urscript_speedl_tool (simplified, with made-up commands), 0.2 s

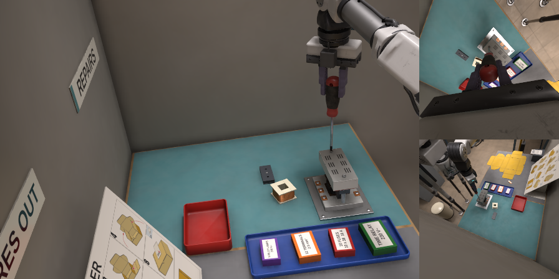R 225 508 966, 0 100 1, 86 0 -51, 31. Base. Camera 785, -7 53 84, 99 13 0

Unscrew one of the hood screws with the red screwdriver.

speedl(in_tool([-0.002, 0.001, -0.001, 0.00, 0.00, 2.12]), a=5)
rq_move(205)
set_base([0.000, 0.000, 0.00])
